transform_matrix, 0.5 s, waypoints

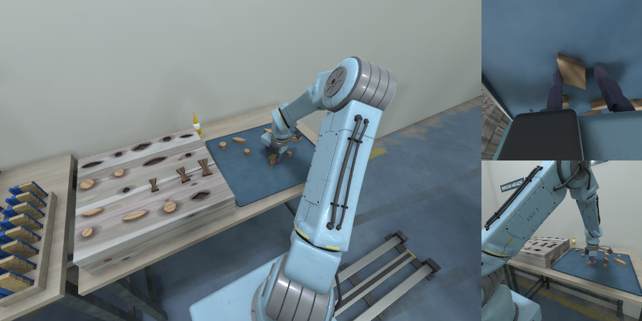R 491 -258 29, 1 0 -100, 95 31 1, 45. Base. Camera 13 148 628, 63 -32 -71, -45 -89 0
matrix: -0.307 0.952 0.007 0.491 0.952 0.307 0.004 -0.258 0.001 0.008 -1.000 0.029; gripper: 0.045
base: 0.000 0.000 0.000

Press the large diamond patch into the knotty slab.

matrix: -0.308 0.951 0.008 0.491 0.952 0.308 0.003 -0.258 0.001 0.008 -1.000 0.030; gripper: 0.006
